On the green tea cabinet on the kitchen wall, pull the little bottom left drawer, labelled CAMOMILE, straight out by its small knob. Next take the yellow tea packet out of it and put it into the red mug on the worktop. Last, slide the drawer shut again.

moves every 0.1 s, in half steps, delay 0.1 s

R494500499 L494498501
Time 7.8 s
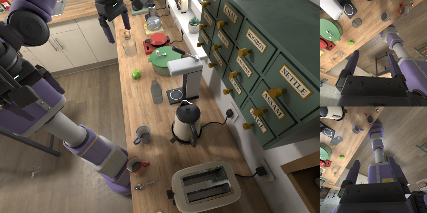C557 R430566295500600500446500416068e391528255 L461571363500600500446500416068e422529404

R486500488 L503504503499498496500
R476498472 L515512506498492489496
R465498457 L529520509498486483500
R457500448 L542526514497482479497
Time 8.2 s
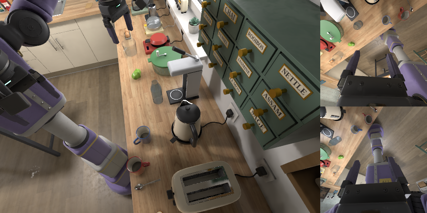C557 R426566290500600500445500416068e387529250 L465574364507600499451502413064e422531404

R454500444 L549530518496480474500
R456498444 L553532519494478472497
R455498446 L555534521494478472500
R455500446 L556534522497478470497
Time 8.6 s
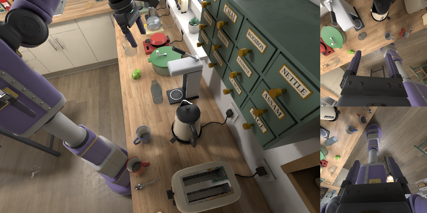C557 R417566277500600500446501416068e376532241 L477581368526597498466507406058e422535406

R456500444e447510471 L555532521497478470500
R456498444 L553530519494478472497
R454498444 L553530519494478472500
R454500444 L555532521497478470497
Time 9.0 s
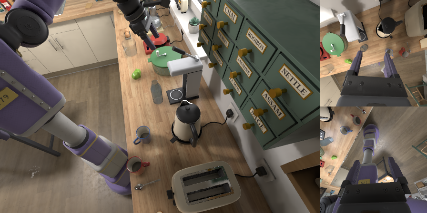C557 R408566265500600500445500416068e364535235 L490589373545589500484509402052e424538406

R459500449 L555532521497478470500
R467498457 L555530521495476470497
R478498472 L554530523494476472500
R488498489 L552530523494478472497
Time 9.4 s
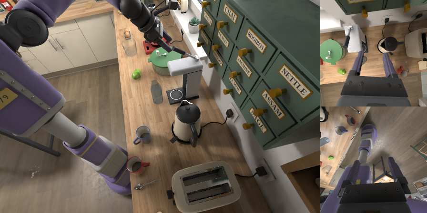C557 R402566256500600500446500416068e355538232 L503596377562578507502507400046e428546406

L552530523496478472500
R496500501 L550528522496478472500
L539522518497482477500
L526516512498486481500
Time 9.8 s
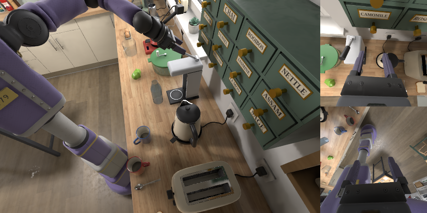C557 R402566256500600500445500416068e355538232 L515603382574565515518502402043e432558404

L513508507499492487500
hold
L496498501
hold
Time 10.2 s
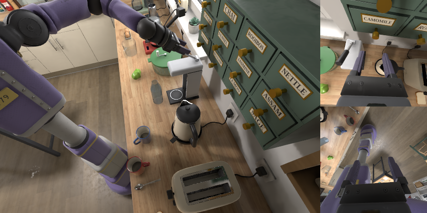C557 R402566256500600500445500416068e355538232 L517604383577561517521501402043e433561403

hold
hold
hold
R492498498 L492496500
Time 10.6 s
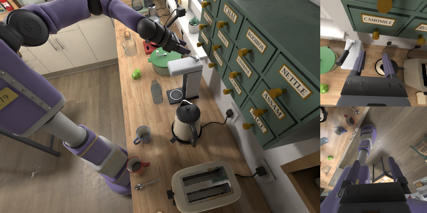C557 R402566256500600500445500416068e355538232 L517604383577561517521500402043e433561403

L490496500
L492496500
hold
hold
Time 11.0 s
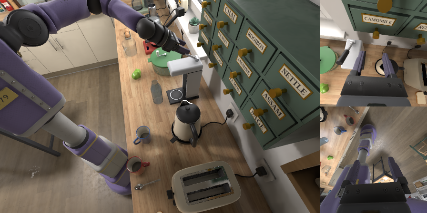C557 R401566256500600500445500416068e354538232 L517604383577561517522500402043e433560403

hold
hold
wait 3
L516500504500500500495
L537500507500500500491
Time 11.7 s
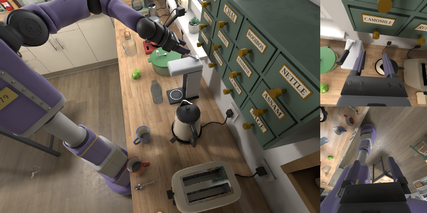C557 R401566256500600500445500416068e354538232 L517604383577561517521501402043e434562402

L545502509
L545502509500502500500
L535500507
L522498503
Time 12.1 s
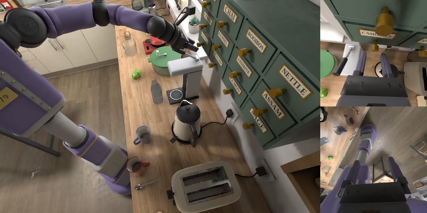C557 R402566256500600500445500416068e354538232 L528605385577562516521500402034e438571395

L506498501
hold
L494496501
L496496499500500498466
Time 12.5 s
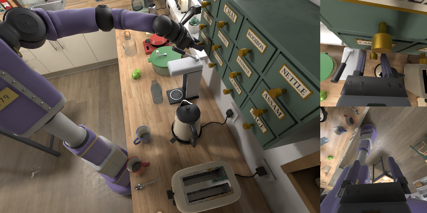C557 R401566256500600500445500416068e354538232 L530605385577562516521501402034e439572394

L496498499
hold
hold
hold
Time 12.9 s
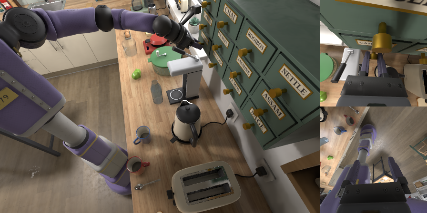C557 R402566256500600500445500416068e354538232 L531604385577561517521501402017e439572394

hold
L474498496
L453498491
L439498489
L433498488
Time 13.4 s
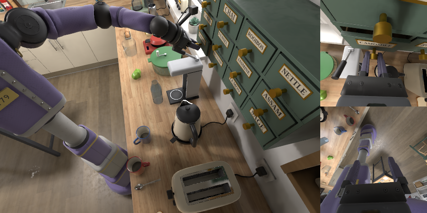C557 R402566256500600500445500416068e354538232 L525604384577561517521500402017e435567400

L429498487
L431498486
L439498487
L449498490
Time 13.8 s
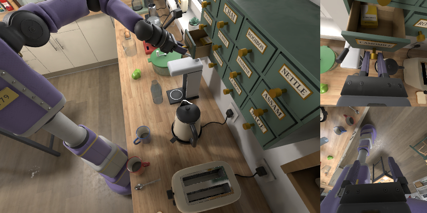C557 R401566256500600500445500416068e354538232 L512604381578561517521500402017e431554405

L465498493
L476498496500500502500
L480498497
L480498497
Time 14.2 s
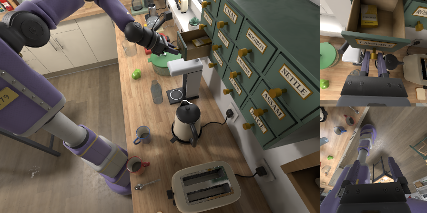C557 R402566256500600500445500416068e354538232 L506604380578561517521500402017e430549405

L480498497
L482498498
L486498499
hold
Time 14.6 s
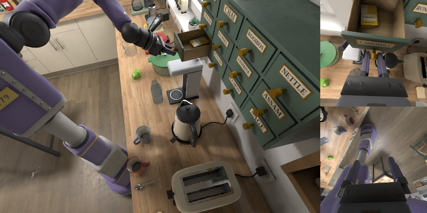C557 R402566256500600500445500416068e354538232 L504604380578561517521500402017e430548405

hold
hold
L492496500500500500500
hold
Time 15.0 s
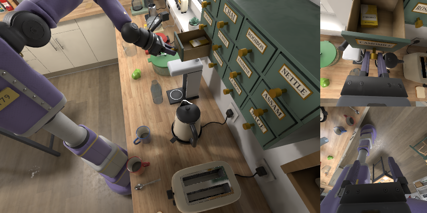C557 R402566256500600500445500416068e354538232 L504604380577561517521500402017e430547405

hold
hold
L492496500500500500517
hold
hold
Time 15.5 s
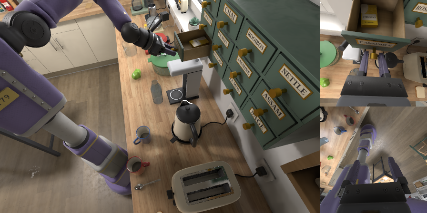C557 R401566256500600500445500416068e354538232 L503604379577561517521500402034e430547405

hold
L494494499
L484480496501502504500
L480466497502506509500
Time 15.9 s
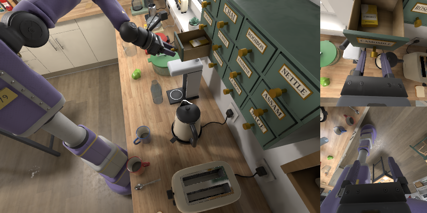C557 R402566256500600500445500416068e355538232 L502602379577562516520501402034e429545405

L486460499504512517500
L492460498507516524500
L498462500506518528500
L502464500506518528500
